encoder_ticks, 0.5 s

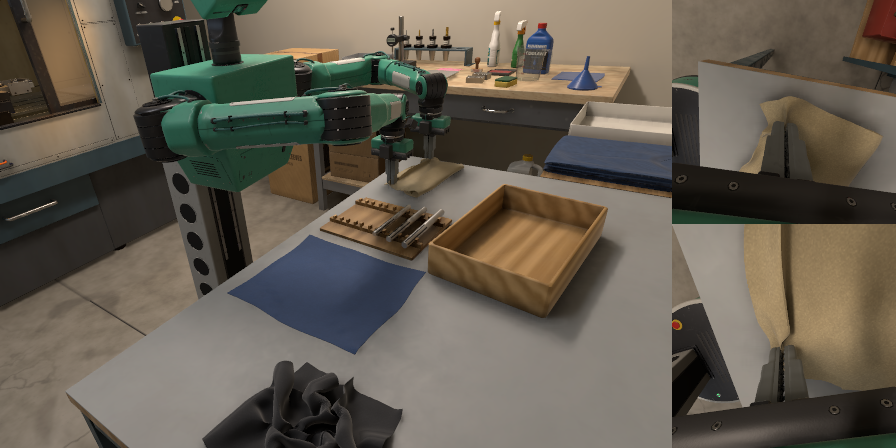R joints 95 -13 -100 89 -85 79 18, 408 219 14, 0 -1 -100, 99 -11 0, 3. L joints 79 78 -81 121 87 -90 -52, 460 397 35, 1 0 -100, 99 -11 1, 2. Torso joints 503. Base. Camera 858 -877 514, -45 76 -48, 87 48 -6
3130,1902,908,3062,1082,2949,2248,3,2951,2930,1126,3430,3034,1028,1452,2,503,0,0,2048

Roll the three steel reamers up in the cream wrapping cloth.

3147,1934,923,3079,1095,2963,2231,5,2965,2921,1139,3433,3048,1006,1463,2,503,0,0,2048
